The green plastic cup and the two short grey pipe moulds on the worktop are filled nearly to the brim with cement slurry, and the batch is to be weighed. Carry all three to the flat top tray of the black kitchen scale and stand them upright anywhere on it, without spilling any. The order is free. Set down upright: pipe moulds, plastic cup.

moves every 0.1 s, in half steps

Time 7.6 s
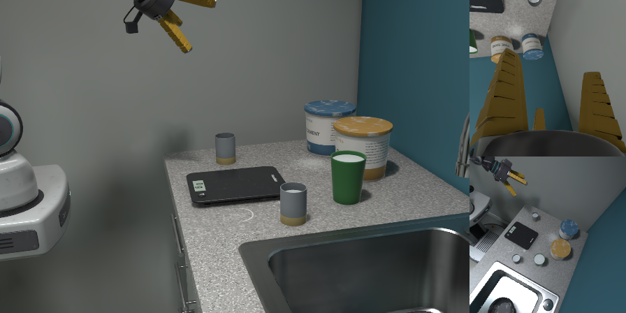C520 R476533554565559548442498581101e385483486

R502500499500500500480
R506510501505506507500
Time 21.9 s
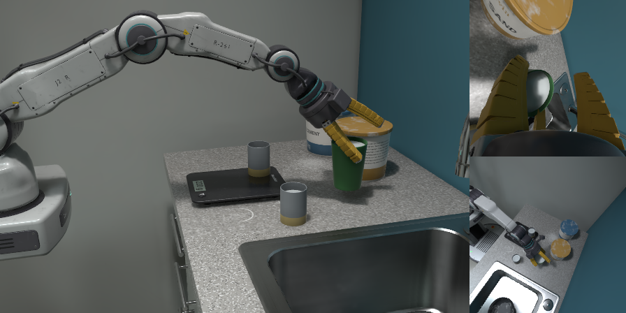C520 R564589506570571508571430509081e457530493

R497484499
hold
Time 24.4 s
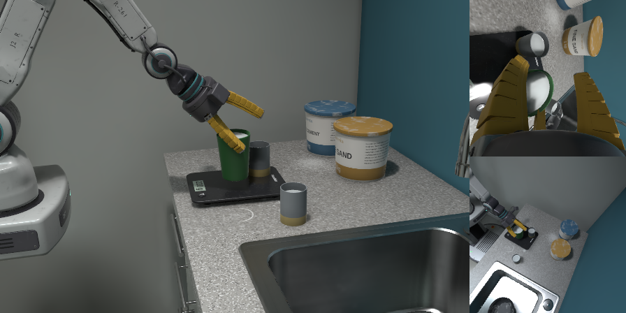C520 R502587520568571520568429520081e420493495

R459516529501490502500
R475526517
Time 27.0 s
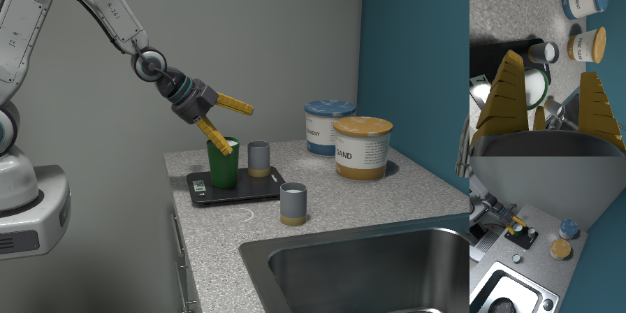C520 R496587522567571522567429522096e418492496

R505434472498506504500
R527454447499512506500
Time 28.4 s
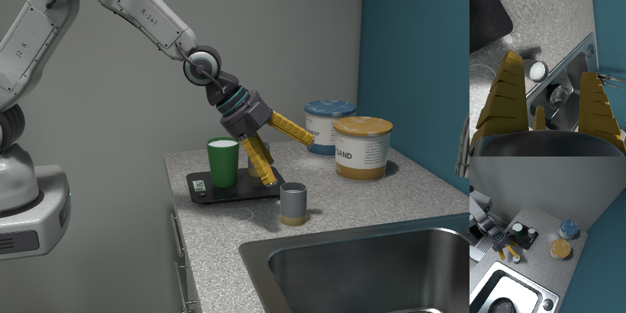C520 R522591481561579499579439499096e433501483

hold
hold
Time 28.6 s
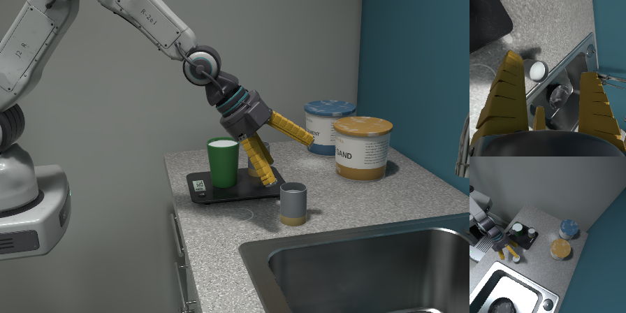C520 R522591481561579499579439499096e433501483

hold
hold
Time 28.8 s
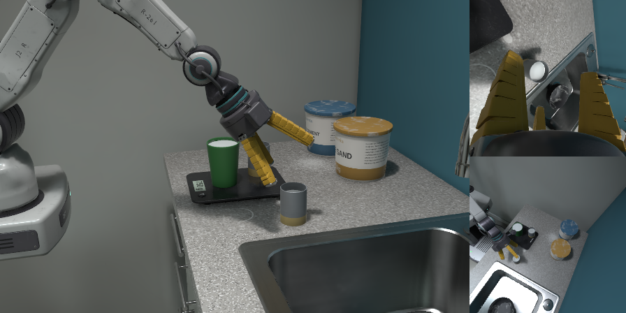C520 R522591481561579499579439499096e433501483

R508512502500500500485
R519526504
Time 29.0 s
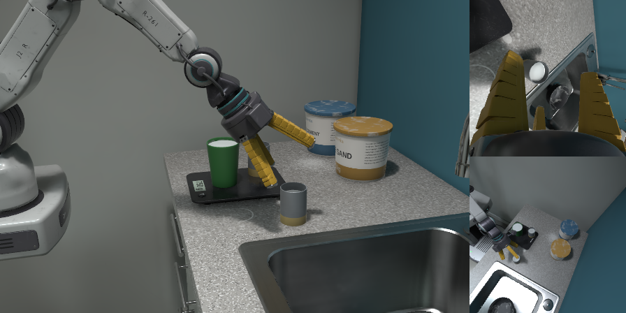C520 R523593482561579499579439499096e434501483

R532544504500498500500
R541554503
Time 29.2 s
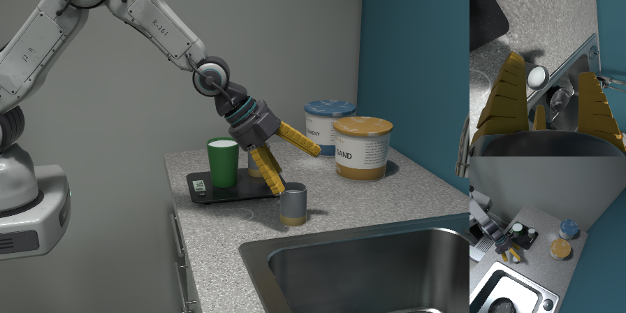C520 R527598482561579499579439499089e438505483

R536548502
R524530500
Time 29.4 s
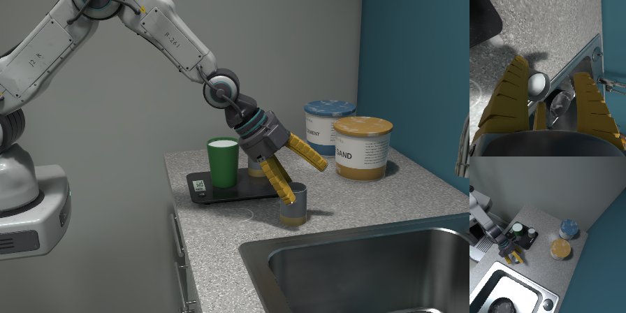C520 R531603482561579499579439500081e443510483

R510512500
R502504499
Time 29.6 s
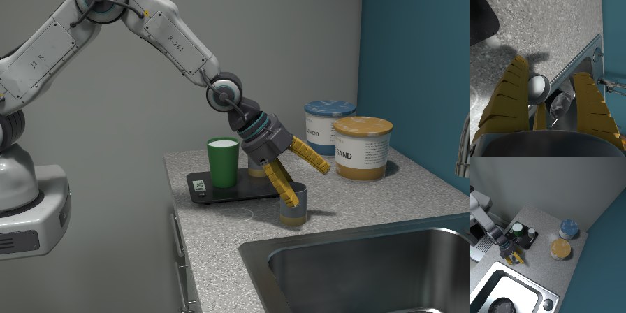C520 R532603482561579499579439500081e445511483

hold
hold
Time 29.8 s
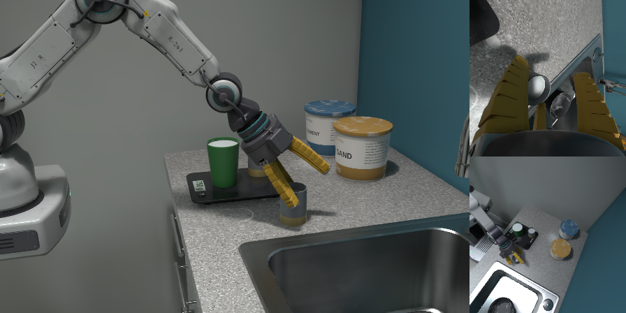C520 R532604482561579499579439500081e445511483

hold
hold
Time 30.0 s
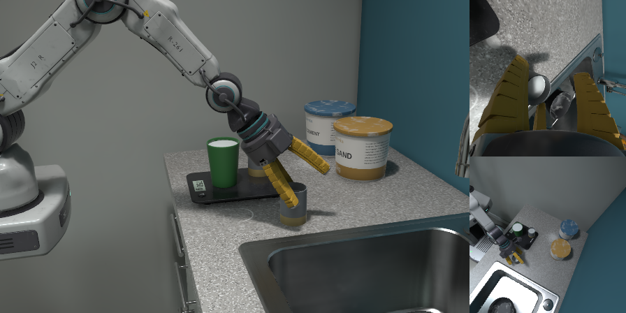C520 R532604482561579499579439500081e445511483

R502502499500500500463
R504506499
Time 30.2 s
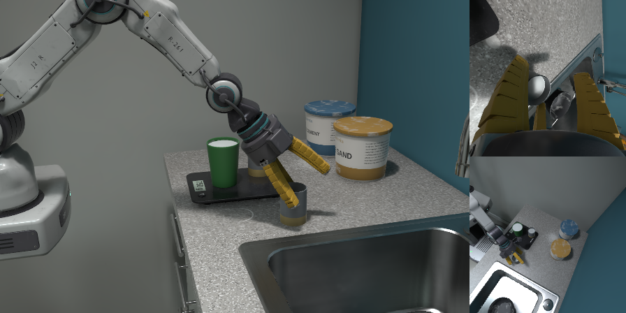C520 R532604482561579499579439500081e445511483

hold
hold
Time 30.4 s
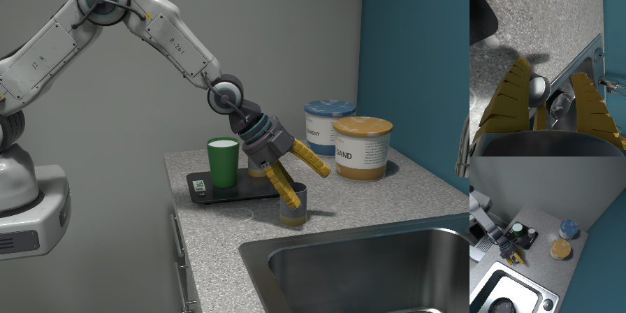C520 R532605482561579499579439500073e445512483

hold
hold
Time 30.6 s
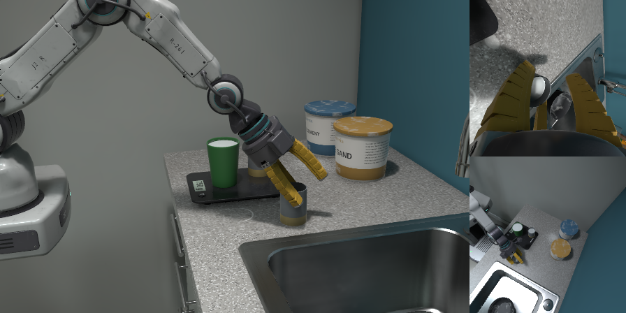C520 R532604482561579499579439500060e445512483

hold
hold
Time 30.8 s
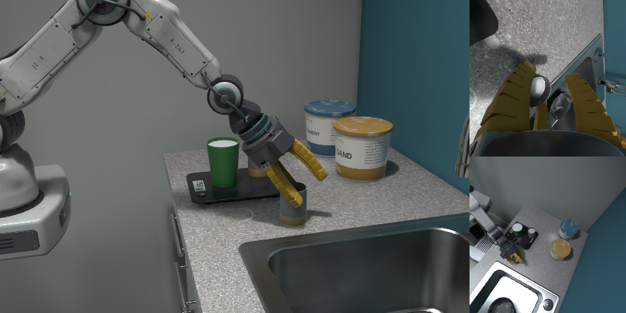C520 R532605482561579499579439500059e445512483

hold
hold
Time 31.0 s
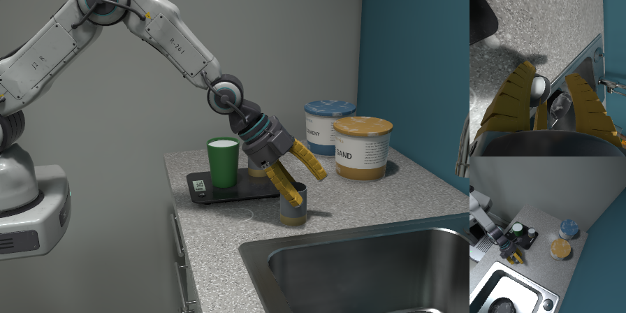C520 R532605482561579499579439500059e445512483

hold
R500498500
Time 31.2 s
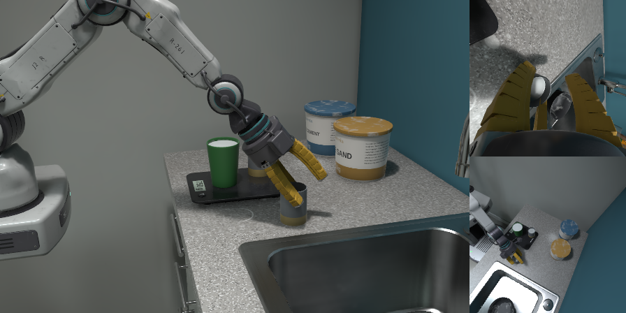C520 R532604482561579499579439500059e445512483

hold
hold
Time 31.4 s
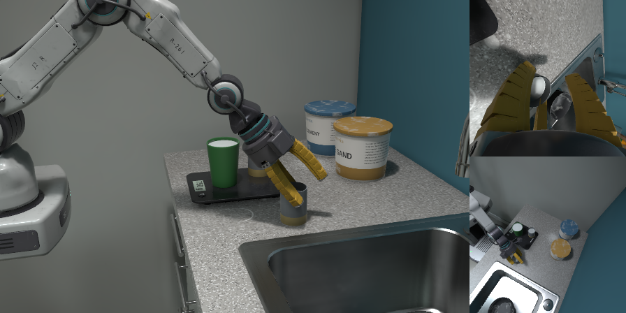C520 R532604482561579499579439500059e445512483

R498488501
R498478501
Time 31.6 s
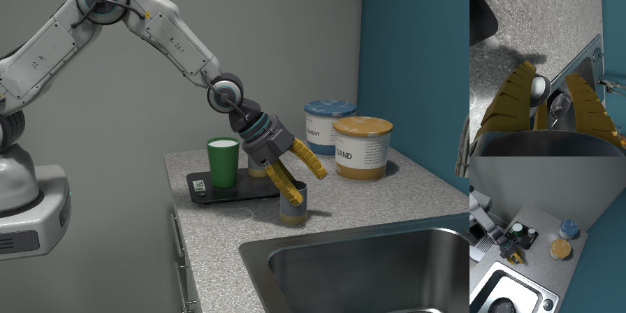C520 R532603482561579499579439500059e445512483

R499466498
R499458498
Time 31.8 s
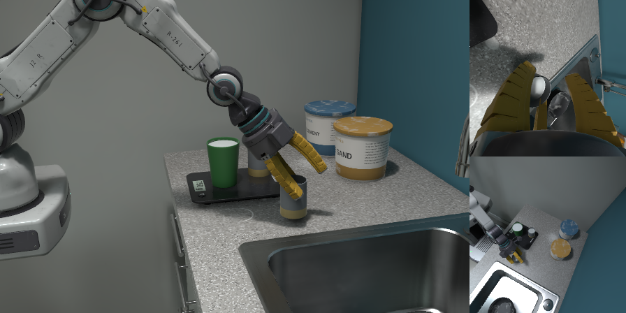C520 R532599482561579499579439500059e444510483

R499460498
R500474500
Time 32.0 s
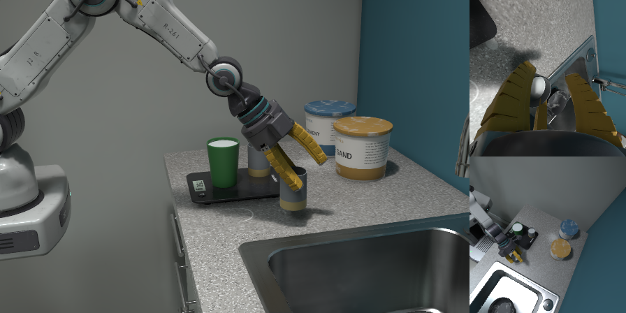C520 R532596482561579499579439500059e442508483

R500488500
hold
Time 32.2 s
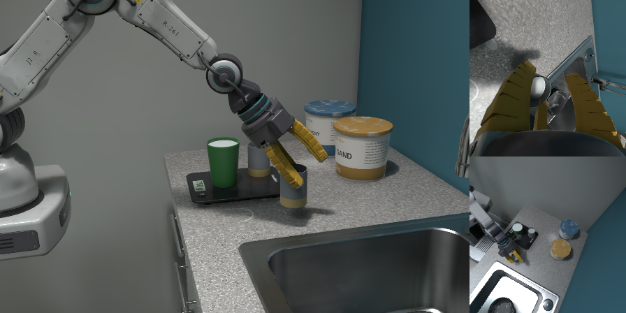C520 R532595482561579499579439500059e441508483

hold
R499498498
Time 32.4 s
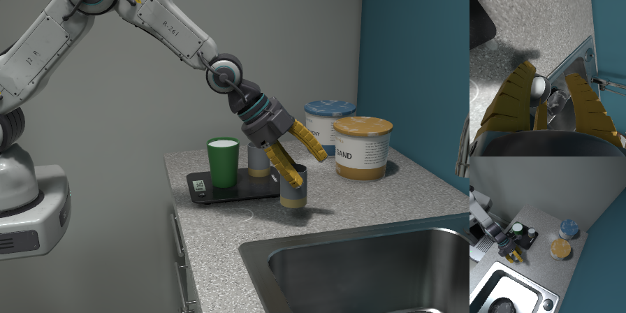C520 R532595482561579499579439500059e441508483

hold
hold
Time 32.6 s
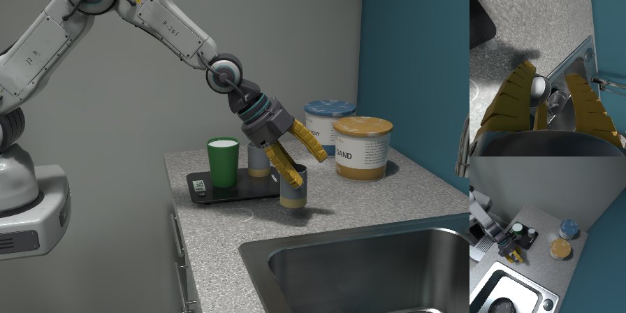C520 R532595482561579499579439500059e441508483

hold
hold
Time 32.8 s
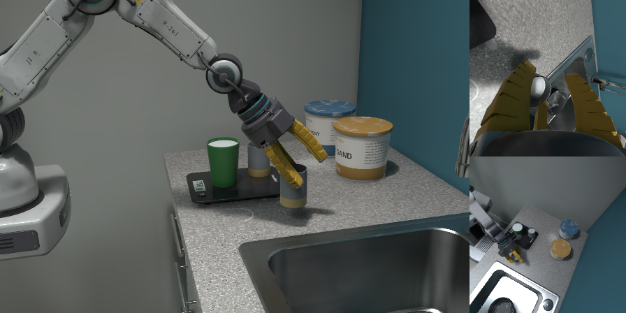C520 R532595482561579499579439500059e441508483

hold
hold
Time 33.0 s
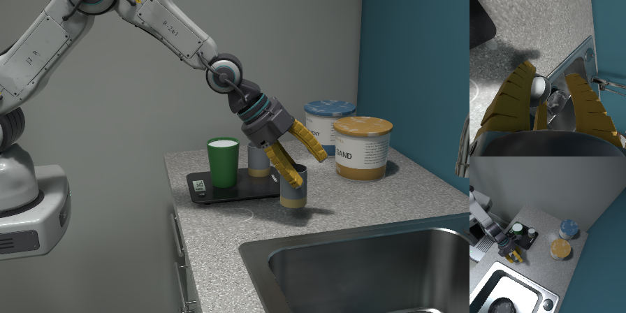C520 R532595482561579499579439500059e441508483

hold
hold
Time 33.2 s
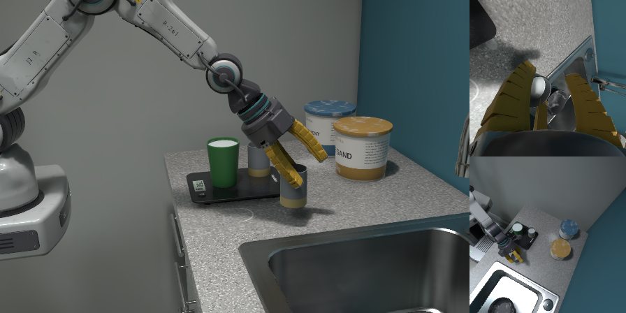C520 R532595482561579499579439500059e441508483

hold
hold
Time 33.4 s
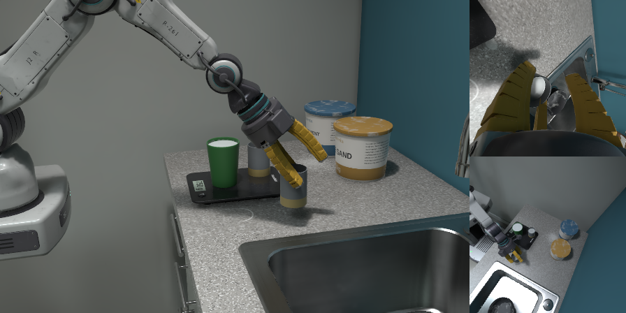C520 R532595482561579499579439500059e441508483

hold
hold
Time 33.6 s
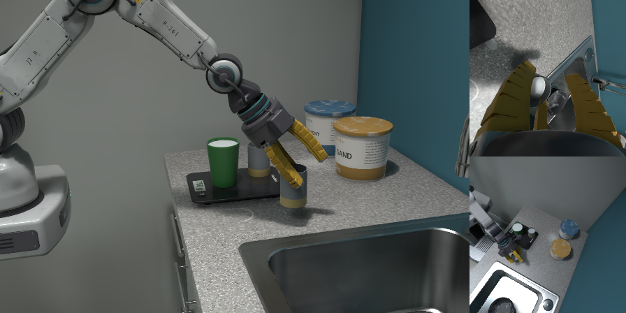C520 R532595482561579499579439500059e441508483

hold
hold
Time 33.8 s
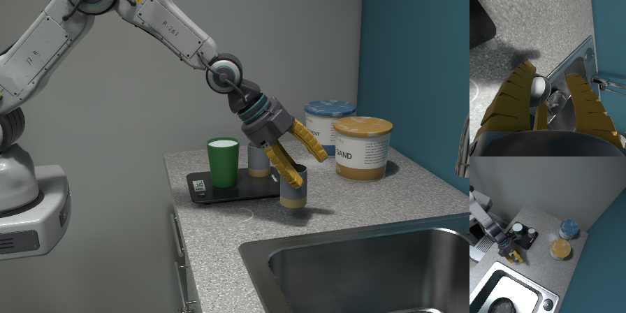C520 R532595482561579499579439500059e441508483

hold
hold
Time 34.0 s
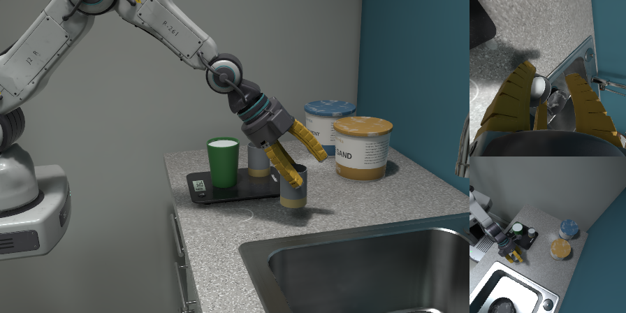C520 R532595482561579499579439500059e441508483

hold
hold
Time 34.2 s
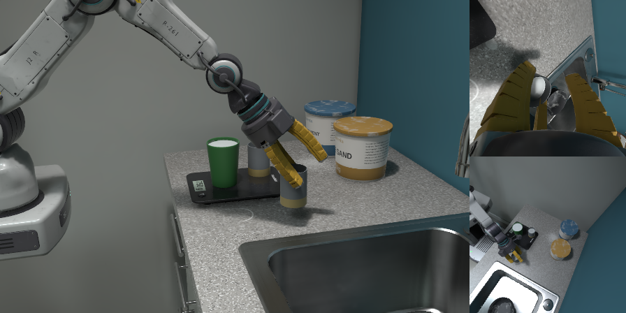C520 R532595482561579499579439500059e441508483

hold
hold
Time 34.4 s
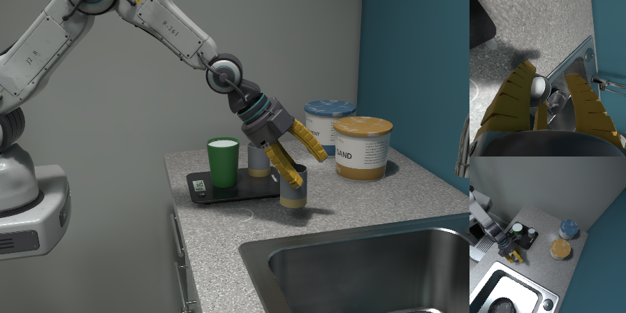C520 R532595482561579499579439500059e441508483

hold
hold
